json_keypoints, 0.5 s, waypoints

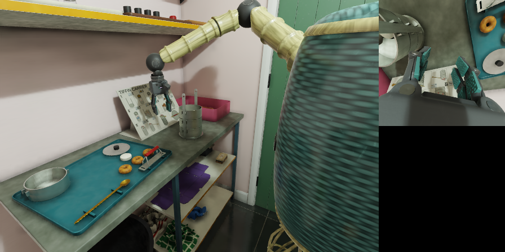R 759 -314 177, -3 -6 -100, 62 78 -7, 59. Base. Camera 192 504 471, 42 -83 -37, -90 -44 -3
{"arm": {"points": [762.1, -306.3, 296.3, 733.9, -344.9, 179.3, 783.3, -282.9, 173.9]}, "base": [0.0, 0.0, 0.000]}

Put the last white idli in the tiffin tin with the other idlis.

{"arm": {"points": [801.5, -133.9, 212.9, 775.6, -170.8, 94.8, 789.0, -92.5, 94.1]}, "base": [0.1, 0.0, 0.000]}
